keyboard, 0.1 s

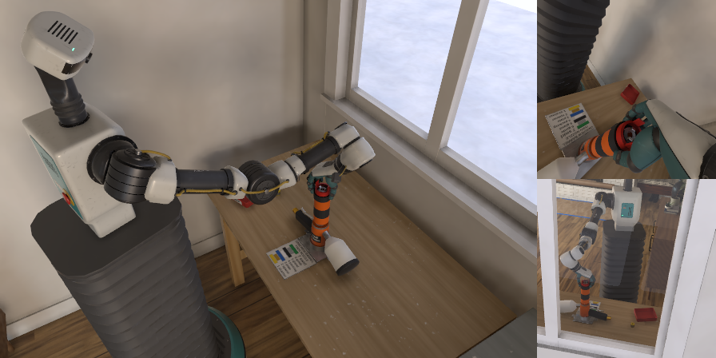R 127 944 986, -1 100 0, -82 0 57, 49, tips 14 15 124, 21 78 125, 4 80 125, -13 72 122, -27 74 109. Base. Camera 1213, -3 66 75, 100 5 0

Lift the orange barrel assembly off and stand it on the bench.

> r7 e3 x15
